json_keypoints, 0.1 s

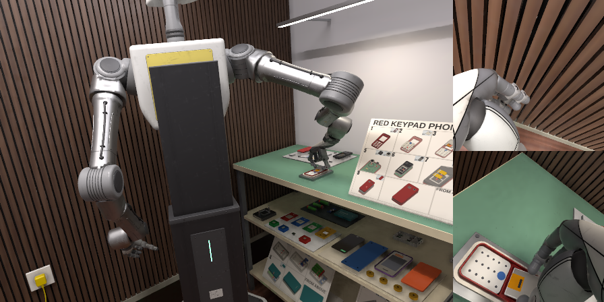R 105 -573 877, -4 0 -100, 95 32 -4, 17, tips 16 28 123, 17 74 124, 7 49 68, -11 47 60. L 168 249 623, 36 -66 -66, -63 -69 36, 104, tips 9 10 133, 25 -112 135, 6 -113 135, -11 -113 131. Base. Camera -1014 68 1319, 95 -18 -25, -22 -97 -11
{"right": {"points": [110.2, -573.4, 997.3, 87.7, -578.9, 878.1, 122.9, -566.9, 876.7], "thumb": [15.9, 27.6, 122.7], "index": [17.4, 73.6, 123.6], "middle": [7.0, 48.5, 67.9], "ring": [-10.7, 46.9, 60.0]}, "left": {"points": [124.6, 329.1, 701.7, 128.8, 206.6, 645.1, 206.7, 292.0, 601.1], "thumb": [8.8, 9.9, 133.1], "index": [24.9, -112.4, 134.8], "middle": [6.4, -112.6, 135.3], "ring": [-11.4, -113.3, 131.3]}, "base": [0.0, 0.0, 0.000]}

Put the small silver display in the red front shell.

{"right": {"points": [111.1, -573.0, 994.4, 94.8, -575.8, 875.0, 115.5, -568.7, 874.0], "thumb": [16.0, 35.3, 121.0], "index": [18.4, 65.4, 120.7], "middle": [7.0, 47.7, 68.4], "ring": [-10.7, 47.0, 60.0]}, "left": {"points": [124.7, 329.1, 701.7, 128.8, 206.6, 645.0, 206.7, 292.1, 601.1], "middle": [6.5, -112.5, 135.3]}, "base": [0.1, -0.3, 0.000]}
